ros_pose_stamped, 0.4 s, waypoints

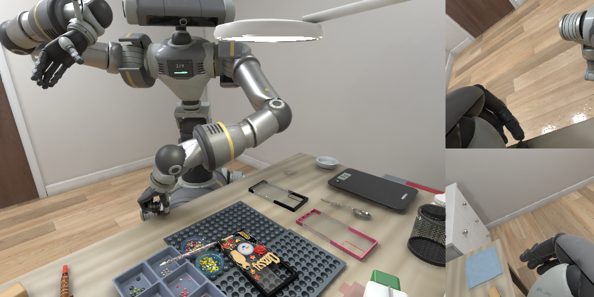R 603 -175 390, 71 38 -59, 20 -92 -35, 81, tips 13 -10 103, 18 89 104, 3 90 105, -11 90 102, -24 88 86. L 562 -6 -4, 7 14 -99, 42 90 15, 0, tips 14 -30 90, 16 -46 91, 5 -37 57, -8 -35 51, -18 -34 46. Camera 1122 216 412, -93 -7 -35, -7 100 -1
right_pose: {position: {x: 0.6026, y: -0.1747, z: 0.3905}, orientation: {x: -0.891, y: -0.020, z: -0.406, w: 0.205}}
right_gripper: {position: 0.0806}
right_thumb: {thumb_x: 0.0125, thumb_y: -0.0103, thumb_z: 0.1033}
right_index: {index_x: 0.0178, index_y: 0.0890, index_z: 0.1043}
right_middle: {middle_x: 0.0033, middle_y: 0.0896, middle_z: 0.1053}
right_ring: {ring_x: -0.0106, ring_y: 0.0899, ring_z: 0.1022}
right_little: {little_x: -0.0237, little_y: 0.0878, little_z: 0.0858}
left_pose: {position: {x: 0.5617, y: -0.0061, z: -0.0037}, orientation: {x: 0.215, y: 0.974, z: 0.074, w: 0.019}}
left_gripper: {position: 0.0000}
left_thumb: {thumb_x: 0.0142, thumb_y: -0.0304, thumb_z: 0.0902}
left_index: {index_x: 0.0156, index_y: -0.0465, index_z: 0.0908}
left_middle: {middle_x: 0.0055, middle_y: -0.0367, middle_z: 0.0570}
left_ring: {ring_x: -0.0082, ring_y: -0.0349, ring_z: 0.0508}
left_little: {little_x: -0.0178, little_y: -0.0337, little_z: 0.0458}

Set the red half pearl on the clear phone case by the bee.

right_pose: {position: {x: 0.6029, y: -0.1747, z: 0.3904}, orientation: {x: -0.891, y: -0.020, z: -0.405, w: 0.205}}
left_pose: {position: {x: 0.5613, y: -0.0077, z: -0.0056}, orientation: {x: 0.217, y: 0.973, z: 0.075, w: 0.019}}
left_thumb: {thumb_x: 0.0150, thumb_y: -0.0343, thumb_z: 0.0883}
left_index: {index_x: 0.0155, index_y: -0.0452, index_z: 0.0909}
left_middle: {middle_x: 0.0055, middle_y: -0.0366, middle_z: 0.0558}
left_ring: {ring_x: -0.0082, ring_y: -0.0350, ring_z: 0.0507}
left_little: {little_x: -0.0177, little_y: -0.0337, little_z: 0.0452}
